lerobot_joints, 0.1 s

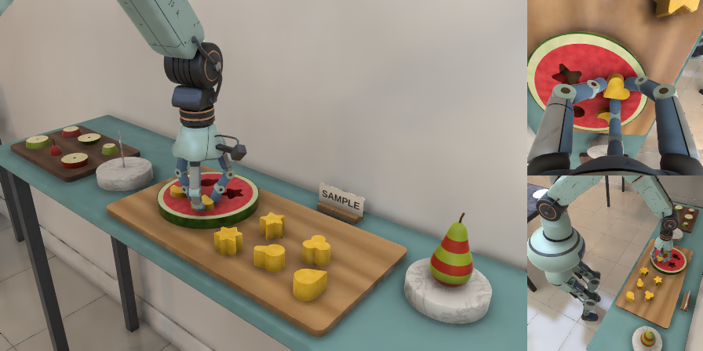R joints 8 40 93 2 39 -141, 520 -81 51, 0 0 -100, -66 75 0, 30, tips 0 -22 146, 21 12 146, -20 12 146. Torso joints 279. Base. Camera -213 -426 489, 86 27 -44, 29 -96 0
{"j1.pos": 8.5, "j2.pos": 40.4, "j3.pos": 93.0, "j4.pos": 1.8, "j5.pos": 39.0, "j6.pos": -141.1, "grip.pos": 21, "thumb_x.pos": 0.0, "thumb_y.pos": -22.5, "thumb_z.pos": 146.4, "index_x.pos": 20.5, "index_y.pos": 11.9, "index_z.pos": 146.3, "middle_x.pos": -19.8, "middle_y.pos": 11.5, "middle_z.pos": 146.4, "t1.pos": 278.9, "forward.pos": 0.0, "left.pos": 0.0, "turn_left.pos": 0.0}

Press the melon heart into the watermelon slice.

{"j1.pos": 8.8, "j2.pos": 38.6, "j3.pos": 93.2, "j4.pos": 1.8, "j5.pos": 40.7, "j6.pos": -140.8, "grip.pos": 30, "thumb_x.pos": 0.0, "thumb_y.pos": -29.5, "thumb_z.pos": 146.4, "index_x.pos": 26.5, "index_y.pos": 14.9, "index_z.pos": 146.3, "middle_x.pos": -25.8, "middle_y.pos": 14.5, "middle_z.pos": 146.4, "t1.pos": 279.0, "forward.pos": -0.1, "left.pos": 0.0, "turn_left.pos": 0.0}
